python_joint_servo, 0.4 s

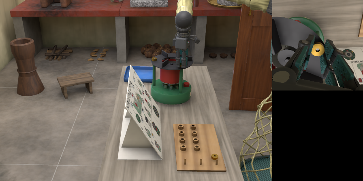R joints 100 47 75 119 93 80 104, 633 -146 243, 0 0 -100, 54 84 0, 24. Torso joints 730. Camera 1159 1412 943, -16 -87 -47, -98 19 -2
arm.servo_j([1.744, 0.828, 1.315, 2.081, 1.615, 1.402, 1.809])
arm.gripper.move(0.024)
torso.move(0.730)

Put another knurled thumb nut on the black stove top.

arm.servo_j([1.754, 0.827, 1.306, 2.079, 1.619, 1.399, 2.235])
arm.gripper.move(0.000)
torso.move(0.726)
